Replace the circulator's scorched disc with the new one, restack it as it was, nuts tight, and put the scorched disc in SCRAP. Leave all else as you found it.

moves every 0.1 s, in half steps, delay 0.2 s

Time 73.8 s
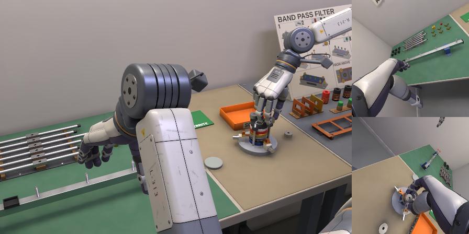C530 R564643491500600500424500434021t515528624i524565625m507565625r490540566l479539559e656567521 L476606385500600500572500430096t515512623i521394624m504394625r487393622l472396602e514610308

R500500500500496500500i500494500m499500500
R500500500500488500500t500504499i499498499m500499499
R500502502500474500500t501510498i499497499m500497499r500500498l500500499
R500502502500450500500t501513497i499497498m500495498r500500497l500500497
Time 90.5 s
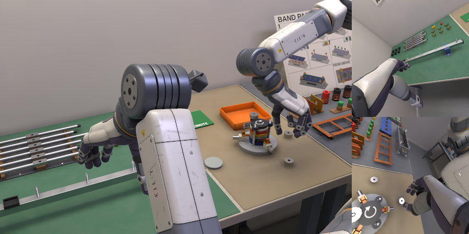C530 R570640474500600500598500479028t515525625i524568626m506569625r490540566l478540559e614568508 L476606384500600500572500430096t515512623i521394624m504394625r487393622l472396602e514610308

R472476541500610500500e559492527
R472478543500610500500e565490527
R472478543500610500500
R472476543502610502500
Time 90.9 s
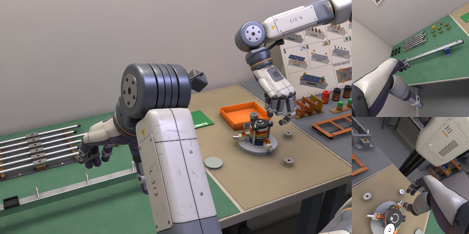C530 R564635482500600500555500417028t515525625i524568626m506569625r490540566l479539560e624568513 L476606384500600500572500430096t515512623i521394624m504394625r487393622l472396602e514610308

R472478541502610502500
R472480541500610502500
R472496539500604500500
R476524535500594500500e544482500
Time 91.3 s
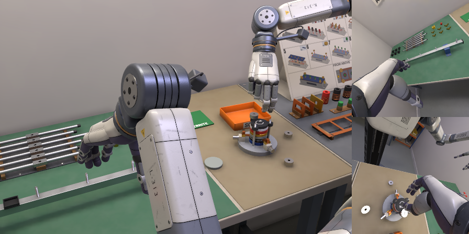C530 R559630491500600500481500402028t515525625i524568626m506569625r490540566l479539560e638564517 L476606385500600500572500430096t515512623i521394624m504394625r487393622l472396602e514610308

R483546523502570500500e528508507
R491554512502534502500e513526513
R498542502e502524510
R500522500500500500500
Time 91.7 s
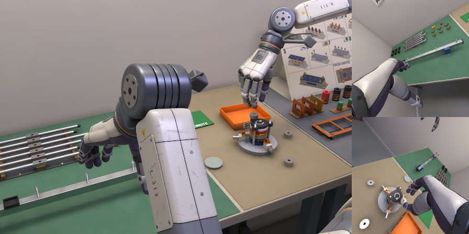C530 R554633498501600500426500433028t515525625i524568626m506569625r490540566l479539560e647561518 L476606384500600500572500430096t515512623i521394624m504394625r487393622l472396602e514610308

hold
hold
hold
R500508500
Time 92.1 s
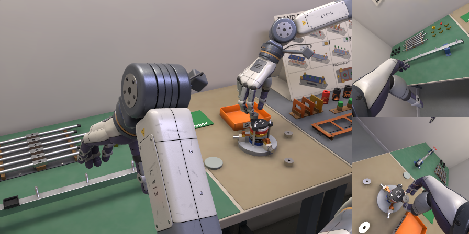C530 R553639499500600500423500436028t515525625i524568626m506569625r490540566l479539560e647565519 L476606385500600500572500430096t515512623i521394624m504394625r487393622l472396602e514610308

R500516500
R500522498
R500520498
R500514500500500502500
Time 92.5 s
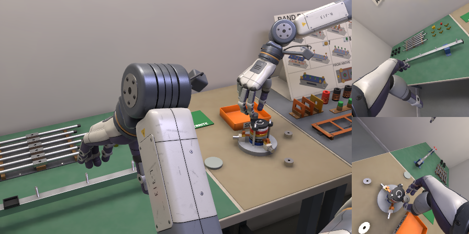C530 R553640499500600500423500436028t515525625i524568626m506569625r490540566l479539560e647565519 L476606385500600500572500430096t515512623i521394624m504394625r487393622l472396602e514610308

hold
hold
hold
R500500500500498500500t500506500i500493500m500495500
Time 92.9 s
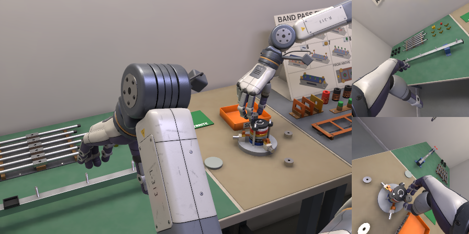C530 R553643499500600500423500436028t515525625i524568626m506569625r490540566l479539560e647567520 L476606385500600500572500430096t515512623i521394624m504394625r487393622l472396602e514610308

hold
R498500500500498500500t500506500i500493500m500495500
R498500500500496500500t500501500m500495500
Ri500498499m500495500
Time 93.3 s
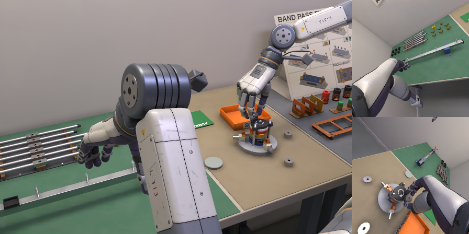C530 R553643499500600500424500435020t515529625i524563626m506565625r490540566l479539560e646567520 L476606385500600500572500430096t515512623i521394624m504394625r487393622l472396602e514610308

R500500500500496500500m500494500
R500500500500492500500t500509498i499494499m500498499
R500500502500484500500t501519494i498490497m500495496r500500497l500500498
R500502502500472500500t501523493i498488497m499493496
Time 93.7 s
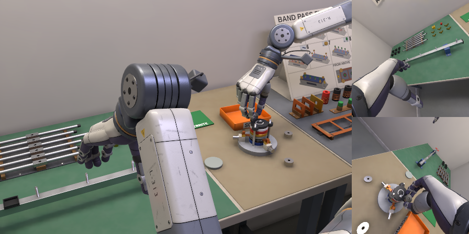C530 R553643498499600500426500433019t515528625i524562626m506561626r490540566l479539560e646567520 L476606385500600500572500430096t515512623i521394624m504394625r487393622l472396602e514610308

R500502500500460500500t501521493i498489496r500500497l501500497
R500500500502442500500t501521493i498488496m500491496r500500497l501501497
R498500500502426500500t501523492i498487495m500490496r500500497
R498500500500410498500t501524491i497486495m500489495r500500497l500500498
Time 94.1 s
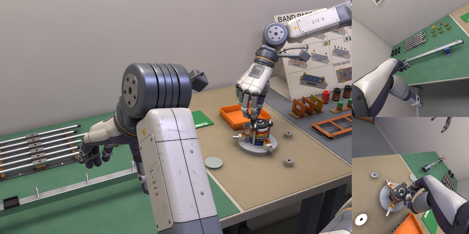C530 R553643499499600500442500419015t516531624i524561626m505561625r490540563l479539557e643571521 L476606385500600500572500430096t515512623i521394624m504394625r487393622l472396602e514610308

R500500500500398498500t501526491i497485495r500500497l500500498
R500500500500390500500t501526490m500489495l500500498
R498500500500388500500r500501497l500501498
R498500498500388498500l500501498e410506452
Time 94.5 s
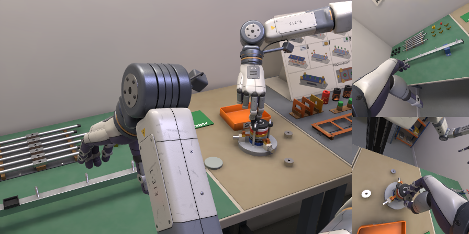C530 R553643499500600500493500400015t516531624i524561626m506561625r490540560l479539555e630578519 L476606385500600500572500430096t515512623i521394624m504394625r487393622l472396602e514610308

R500500498502388498500
R500500498502388500500r499501499l500501499
R500500500502388500500
R500500500502390500500
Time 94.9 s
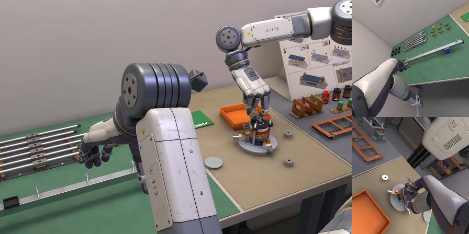C530 R553643499499600499572500430015t516531625i525560626m506561625r490541557l479541552e613580511 L476606385500600500572500430096t515512623i521394624m504394625r487393622l472396602e514610308

R500500500502390498500t500526490r500501499l500501499e479476475
R500500500502388498500
R500500500502388500500
R500500500500388500500
